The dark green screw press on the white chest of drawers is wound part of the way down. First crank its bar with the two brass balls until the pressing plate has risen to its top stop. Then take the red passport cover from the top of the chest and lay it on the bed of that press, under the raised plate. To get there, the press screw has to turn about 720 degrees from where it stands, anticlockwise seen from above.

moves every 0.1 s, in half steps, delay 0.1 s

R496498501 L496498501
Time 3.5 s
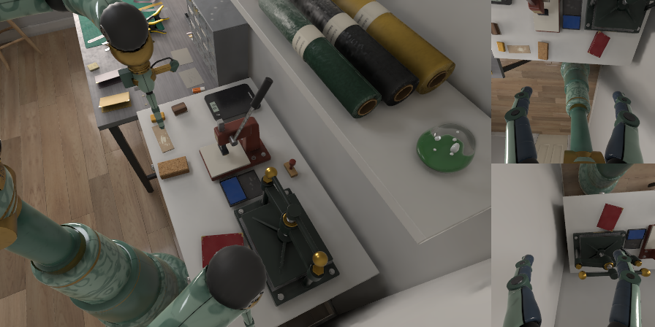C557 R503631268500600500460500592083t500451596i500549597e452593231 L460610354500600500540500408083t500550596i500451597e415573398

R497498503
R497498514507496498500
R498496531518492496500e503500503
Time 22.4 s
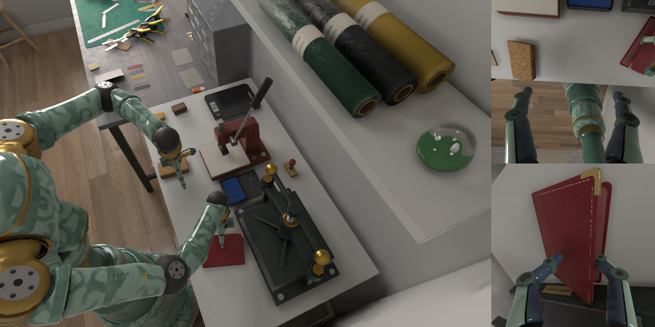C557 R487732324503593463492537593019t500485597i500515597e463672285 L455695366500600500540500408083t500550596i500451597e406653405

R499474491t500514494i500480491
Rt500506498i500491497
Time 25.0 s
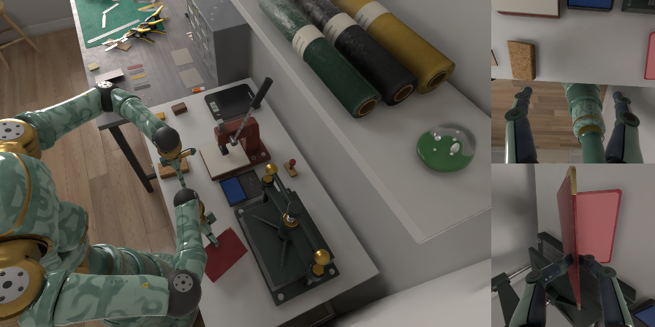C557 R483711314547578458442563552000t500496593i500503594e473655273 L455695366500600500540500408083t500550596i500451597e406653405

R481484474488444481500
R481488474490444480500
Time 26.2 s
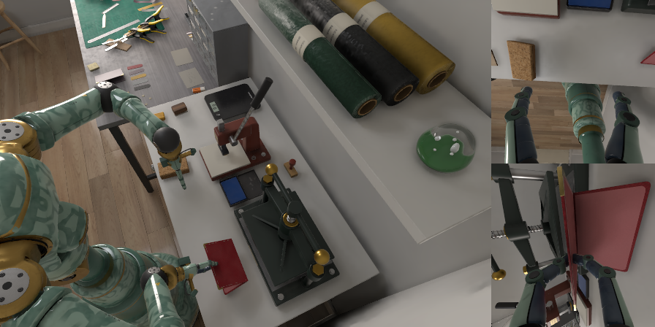C557 R484717303583542535461591483000t500495594i500502593e467656245 L455695365500600500540500408083t500550596i500451597e406653405

hold
hold
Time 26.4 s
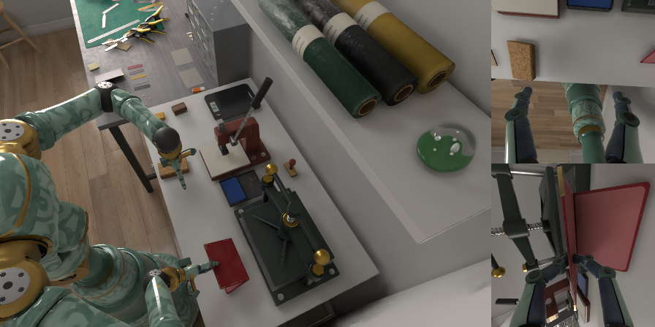C557 R484717303583542536462591483000t500495594i500502593e467656245 L455695365500600500540500408083t500550596i500451597e406653405

hold
hold
R497498501
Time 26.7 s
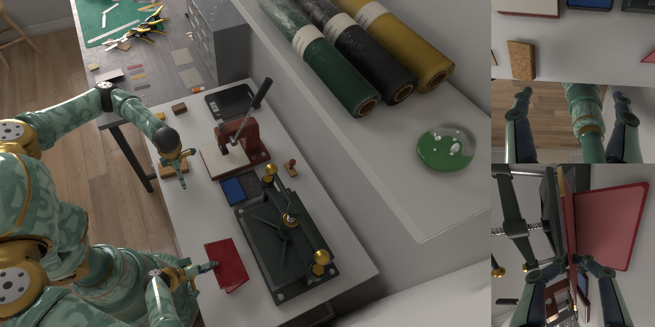C557 R485717303583542536461591483000t500495594i500502594e467656245 L455695365500600500540500408083t500550596i500451597e406653405

hold
hold
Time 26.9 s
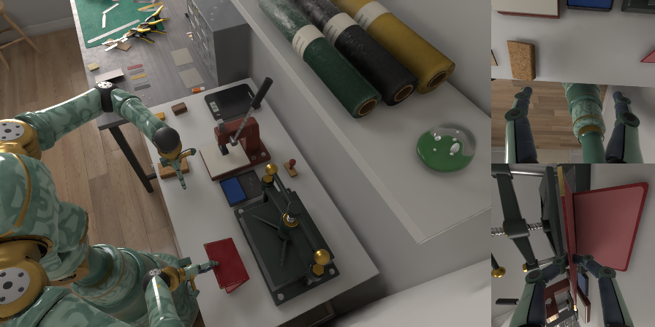C557 R484717303583542536461591483000t500495594i500502594e467656245 L455695365500600500540500408083t500550596i500451597e406653405

hold
R513510506504500495500t500525479i500469465e496514505
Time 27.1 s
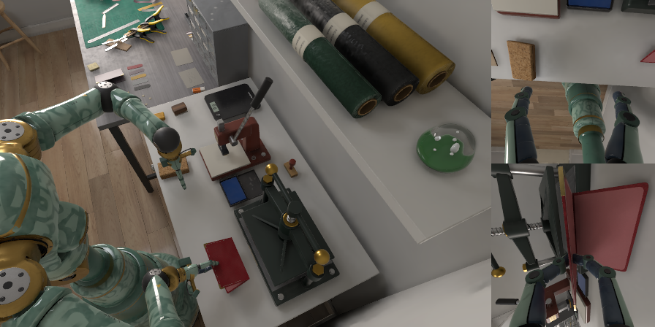C557 R484717303583542536461591483000t500495594i500502594e467656245 L455695365500600500540500408083t500550596i500451597e406653405

R528522512508500488500e491530507
R535524514510500484500e490536511
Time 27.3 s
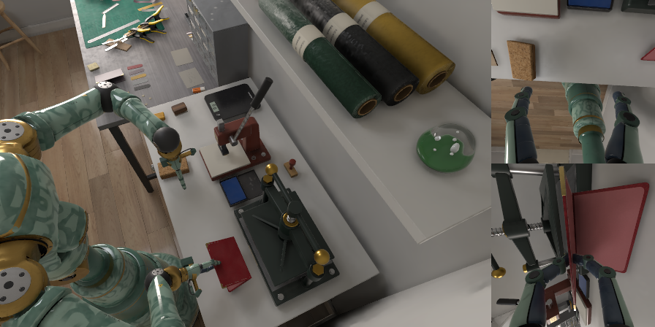C557 R488719304585538537465593486000t500495594i500502594e466659246 L455695365500600500540500408083t500550596i500451597e406653405

R538520518508500484500e490534516
R542516519506500489500
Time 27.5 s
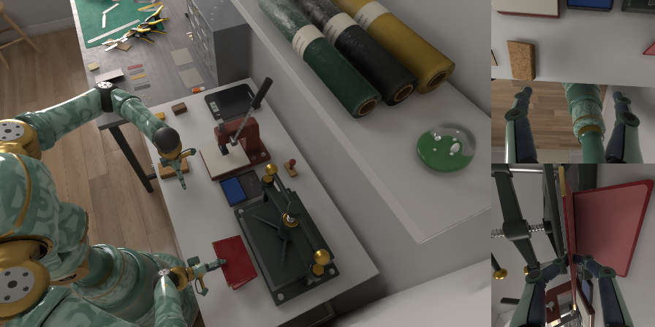C557 R492722306587531538471595489000t500495594i500502594e465663247 L455695365500600500540500408083t500550596i500451597e406653405

R546512520
R546510520501500498500
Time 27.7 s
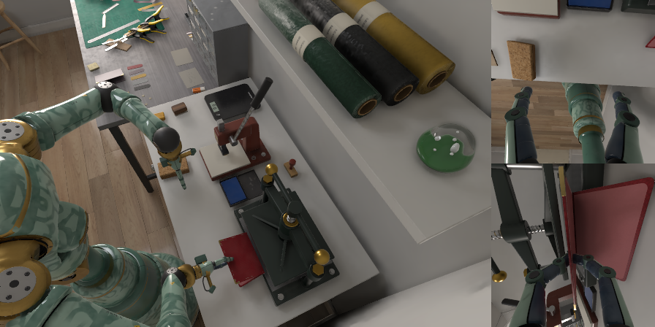C557 R498723309588529539473596490000t500495594i500502594e466664250 L455695365500600500540500408083t500550596i500451597e406653405

R546508520
R545508518
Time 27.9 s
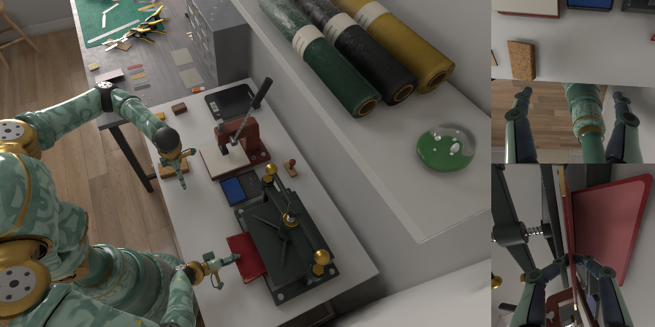C557 R503725311588528539473596490000t500495594i500502594e466665253 L455695365500600500540500408083t500550596i500451597e406653405

R541506516
R533504516
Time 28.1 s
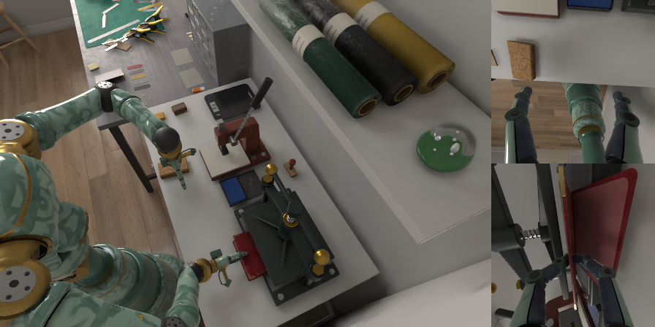C557 R508725313588528539473596490000t500495594i500502594e467665255 L455695365500600500540500408083t500550596i500451597e406653405

R524502510t500520485i500473476
R513500506t500508496i500489494
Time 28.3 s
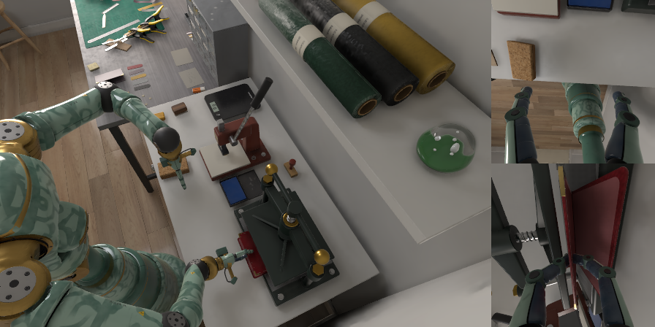C557 R511726314588529539473596490000t500495594i500502594e467666257 L455695366500600500540500408083t500550596i500451597e406653405

Rt500499500i500501500
Rt500497500i500503500
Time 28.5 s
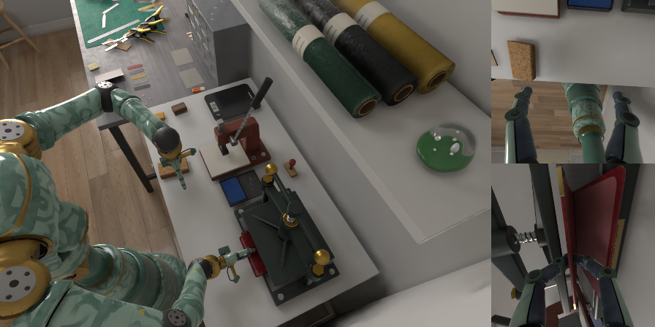C557 R512726315588529539473596490000t500494595i500503594e467666257 L455695366500600500540500408083t500550596i500451597e406653405

Rt500496500i500504500
hold
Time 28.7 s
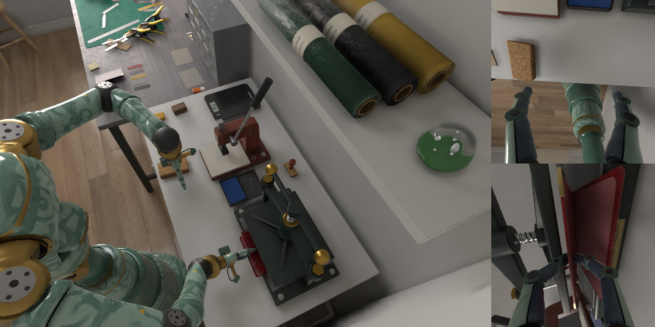C557 R512726315588529539473596490002t500492595i500505594e467666257 L455695365500600500540500408083t500550596i500451597e406653405

Rt500499500
Rt500498501i500504502
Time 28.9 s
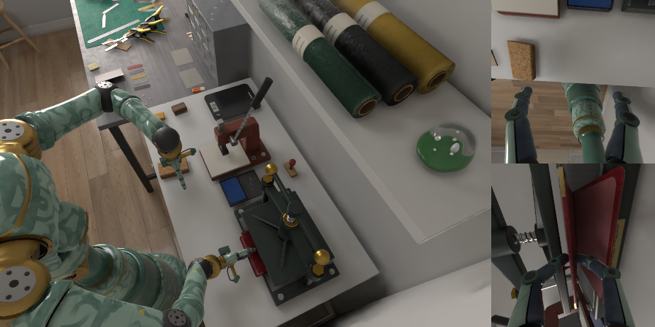C557 R512726315588529539473596490005t500490595i500506594e467666257 L455695366500600500540500408083t500550596i500451597e406653405

R494498498t500493501i500510502
R480500491t500491501i500512502
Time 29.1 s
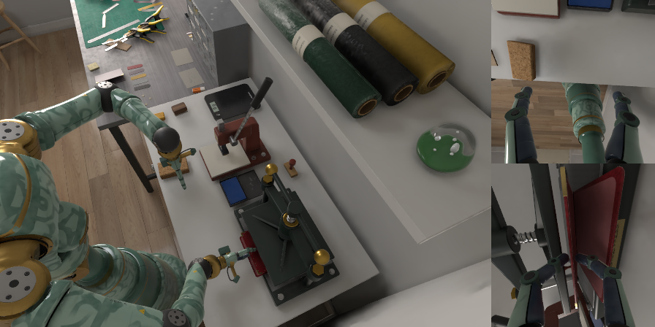C557 R511726314588529539473596490010t500489596i500509595e467666257 L455695366500600500540500408083t500550596i500451597e406653405

R464500483495500496500t500492501
R462498482470494483500
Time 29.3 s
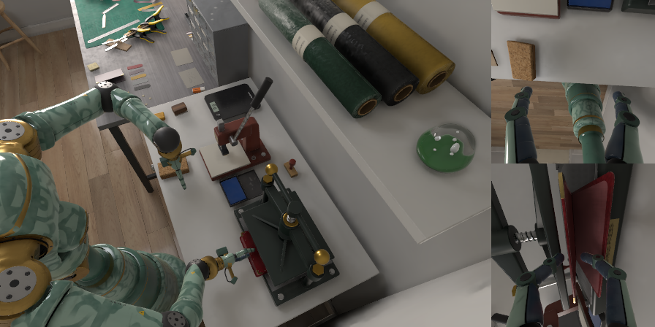C557 R508726313588528538474596489023t500483596i500516596e466666255 L455695366500600500540500408083t500550596i500451597e406653405

R467498486441488469500
R476498490427486460500e497510508
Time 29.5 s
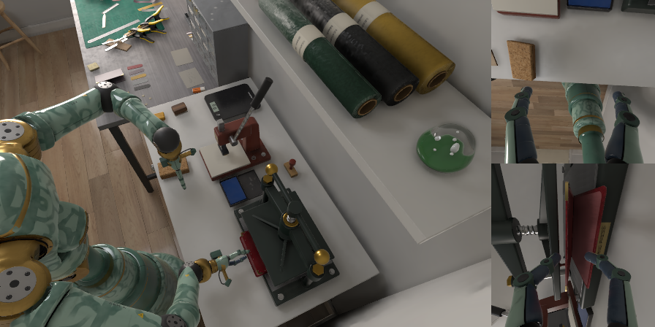C557 R504726311590526536486593467026t500481597i500518596e466666256 L455695365500600500540500408083t500550596i500451597e406653405

R484498490426486457500e492514504
R491496490426486457500e491514501
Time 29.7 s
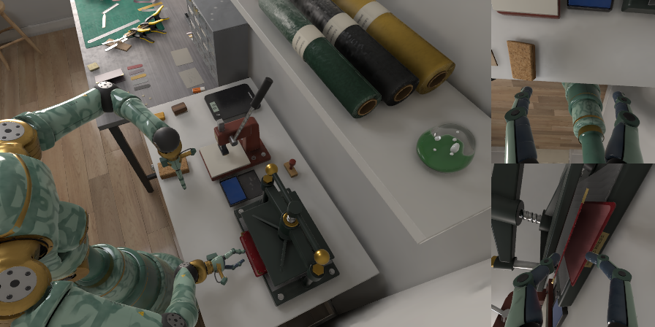C557 R503726310592521534503581441027t500481597i500518596e466668256 L455695366500600500540500408083t500550596i500451597e406653405

R498494493425486459500e495510502
R506494494425486459500e496508501
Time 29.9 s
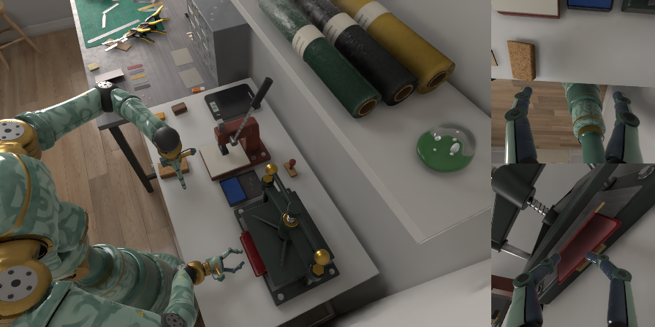C557 R502725309593516534518560422027t500481597i500518596e465669256 L455695365500600500540500408083t500550596i500451597e406653405

R516494497433488462500
R527496503459492477500
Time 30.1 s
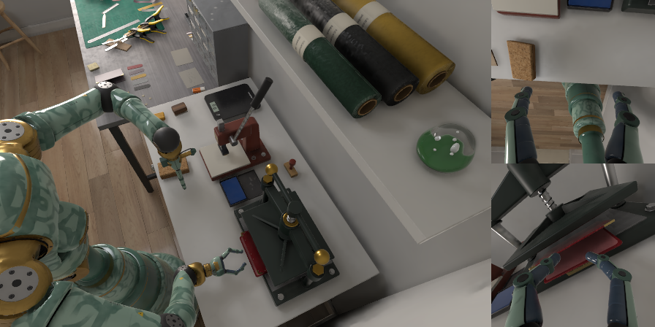C557 R504725309593511535529534410027t500481597i500518596e465669256 L455695365500600500540500408083t500550596i500451597e406653405

R536498512486496493500
R538508518
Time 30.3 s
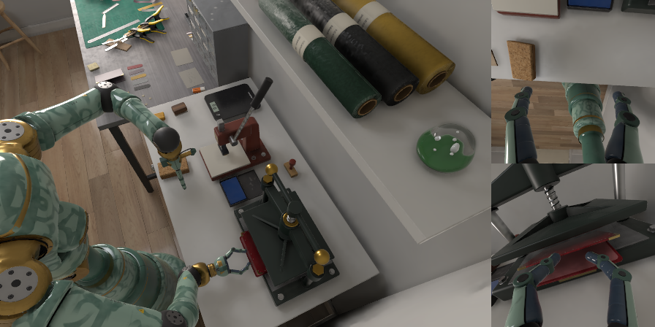C557 R508725310593511535532527409027t500481597i500519596e465669258 L455695365500600500540500408083t500550596i500451597e406653405

R540516518
R538514518
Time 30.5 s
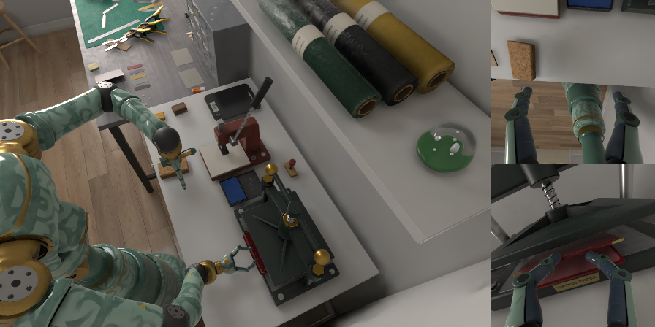C557 R513727312593511535532527409027t500481597i500519596e465670262 L455695366500600500540500408083t500550596i500451597e406653405

R535508514
R520504509
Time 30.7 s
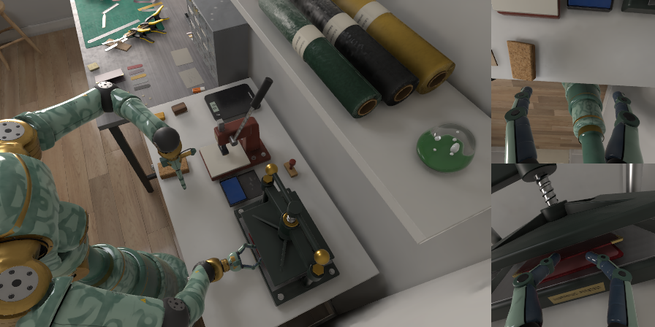C557 R517728314593511535532527409027t500481597i500519596e465671265 L455695366500600500540500408083t500550596i500451597e406653405

hold
hold
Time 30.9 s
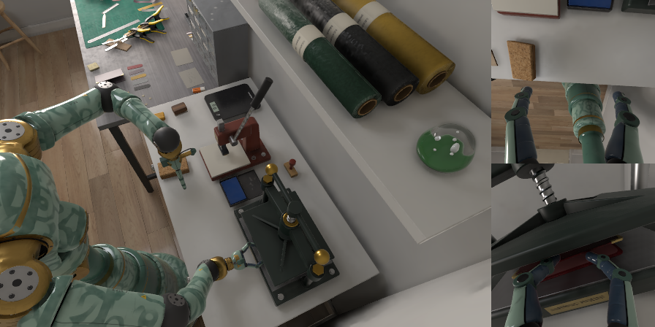C557 R518728315593511535532527409027t500481597i500519596e465672266 L455695366500600500540500408083t500550596i500451597e406653405

hold
R465496484t500498500i500503501
R432494470t500494500i500506501
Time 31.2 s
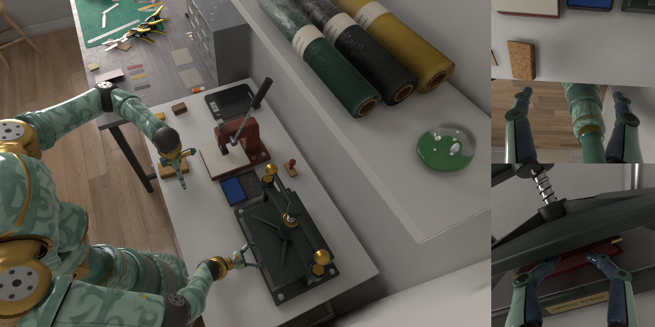C557 R517728314593511535532527409027t500481597i500519596e465671264 L455695366500600500540500408083t500550596i500451597e406653405

R416488462t500492500i500508500
R411480463t500495500i500505500
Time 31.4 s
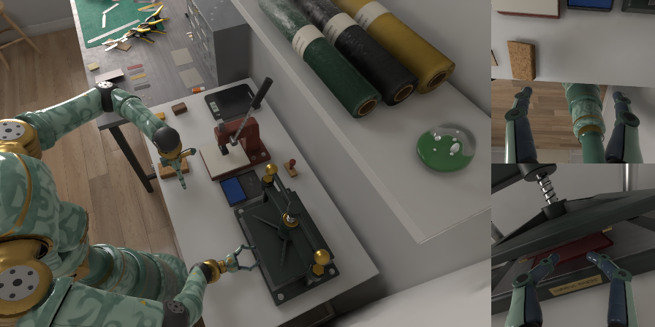C557 R509728310593511535532527409034t500478597i500522597e464671258 L455695366500600500540500408083t500550596i500451597e406653405

R423470467t500492500i500508500e489494447
R439466475
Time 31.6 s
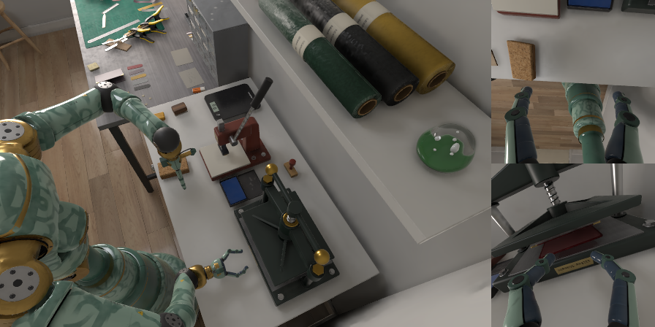C557 R499725306593511535531527409041t500474597i500525597e463670252 L455695365500600500540500408083t500550596i500451597e406653405

R465476486i500505500
hold
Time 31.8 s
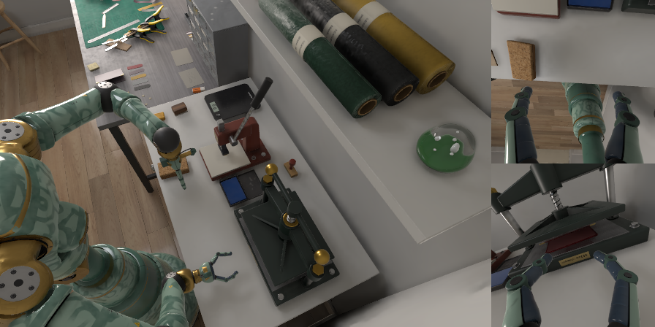C557 R493722304593511535531527409049t500469597i500529597e462669248 L455695365500600500540500408083t500550596i500451597e406653405

R498498499
hold
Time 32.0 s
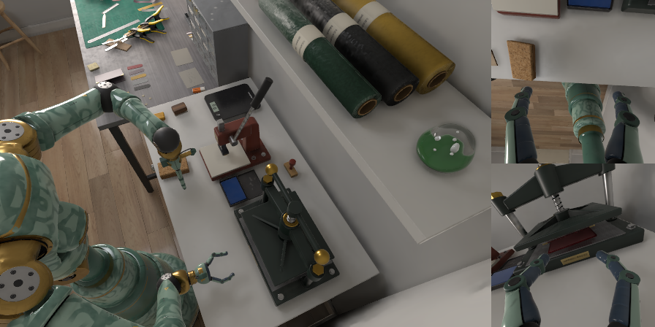C557 R493721304593511535531527409052t500468597i500531597e462669248 L455695365500600500540500408083t500550596i500451597e406653405

hold
hold
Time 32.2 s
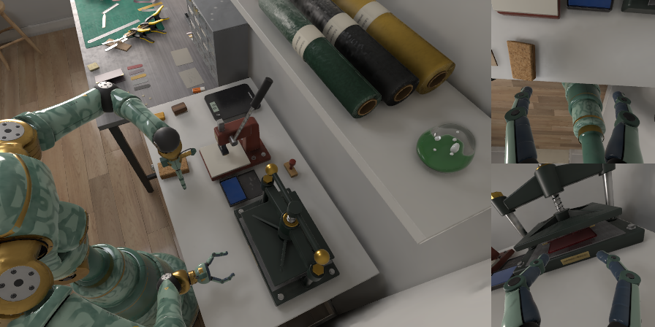C557 R493721304593511535532527409052t500468597i500531597e462669248 L455695365500600500540500408083t500550596i500451597e406653405

hold
hold
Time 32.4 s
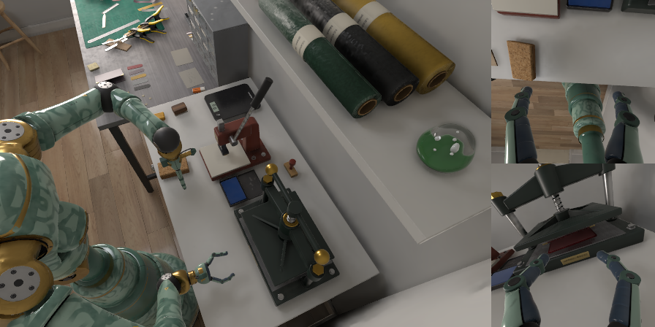C557 R493721304593511535532527409052t500468597i500531597e462669248 L455695365500600500540500408083t500550596i500451597e406653405

hold
hold
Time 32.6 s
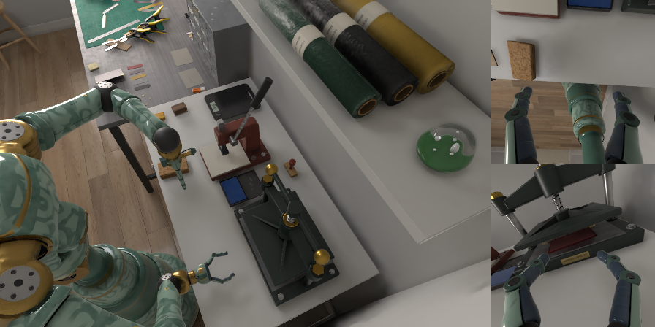C557 R493721304593511535532527409052t500468597i500531597e462669248 L455695365500600500540500408083t500550596i500451597e406653405

done
